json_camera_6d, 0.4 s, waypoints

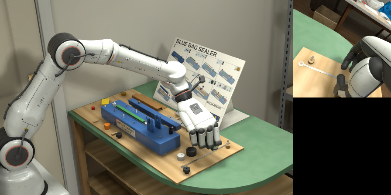R 219 181 1683, 15 87 47, 51 34 -79, 4, tips 24 48 155, 25 86 156, 9 62 105, -14 57 94, -30 56 85. Base. Camera 960, -5 -90 -44
{"arm": {"position": [0.219, 0.181, 1.683], "rotation": [0.849, -0.357, 0.390, 0.507, 0.339, -0.793], "gripper": 0.004, "thumb": [0.024, 0.048, 0.155], "index": [0.025, 0.086, 0.156], "middle": [0.009, 0.062, 0.105], "ring": [-0.014, 0.057, 0.094], "little": [-0.030, 0.056, 0.085]}, "base": [0.000, 0.000, 0.000]}

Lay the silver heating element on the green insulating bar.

{"arm": {"position": [0.222, 0.214, 1.699], "rotation": [0.849, -0.357, 0.390, 0.507, 0.339, -0.793], "gripper": 0.005, "thumb": [0.025, 0.048, 0.155], "index": [0.025, 0.085, 0.156], "middle": [0.009, 0.062, 0.106], "ring": [-0.014, 0.057, 0.094], "little": [-0.030, 0.056, 0.084]}, "base": [0.000, 0.000, 0.000]}
